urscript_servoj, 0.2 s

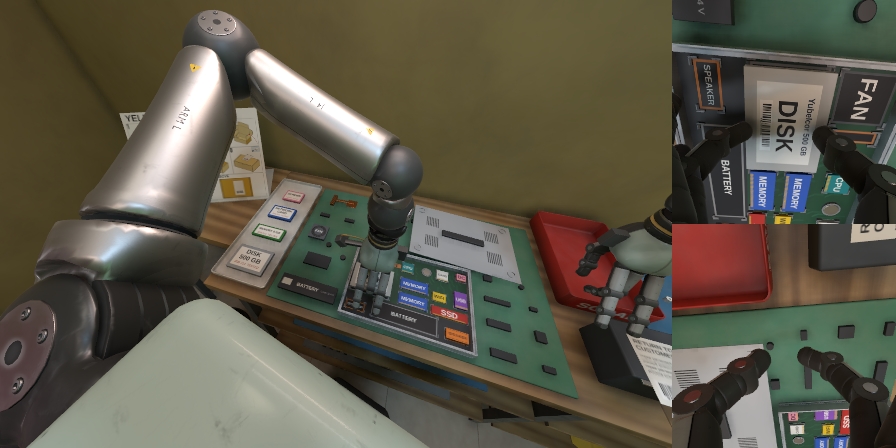R joints 125 38 -129 91 -74 27 -54, 577 -294 136, 0 0 -100, -98 -20 0, 21, tips 0 -20 145, 23 102 129, 0 19 147, -23 102 129. L joints 117 26 -116 126 -65 11 20, 408 99 55, 0 0 -100, 98 22 0, 49, tips 0 33 145, 23 -85 142, 0 -33 147, -23 -85 142. Torso joints 626. Base. Head 30 48. Camera 123 39 551, 58 34 -74, 50 -86 0
servoj([2.1902, 0.6572, -2.2439, 1.5933, -1.2916, 0.4645, -0.9368]) # right
rq_move(212) # right
set_thumb([0.000, -0.020, 0.145]) # right
set_index([0.023, 0.102, 0.129]) # right
set_middle([0.000, 0.019, 0.147]) # right
set_ring([-0.023, 0.102, 0.129]) # right
servoj([2.0357, 0.4488, -2.0222, 2.1975, -1.1383, 0.1992, 0.3442]) # left
rq_move(157) # left
set_thumb([0.000, 0.033, 0.145]) # left
set_index([0.023, -0.085, 0.142]) # left
set_middle([0.000, -0.033, 0.147]) # left
set_ring([-0.023, -0.085, 0.142]) # left
set_torso([0.626])
set_base([0.000, 0.000, 0.0000])
set_head([0.5276, 0.8327])

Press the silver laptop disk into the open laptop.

set_index([0.023, 0.103, 0.129]) # right
set_ring([-0.023, 0.102, 0.130]) # right
servoj([2.0320, 0.4486, -2.0243, 2.1963, -1.1372, 0.1947, 0.3424]) # left
rq_move(187) # left
set_thumb([0.000, 0.028, 0.144]) # left
set_middle([0.000, -0.025, 0.145]) # left
set_ring([-0.023, -0.086, 0.141]) # left
set_base([0.000, 0.000, 0.0001])
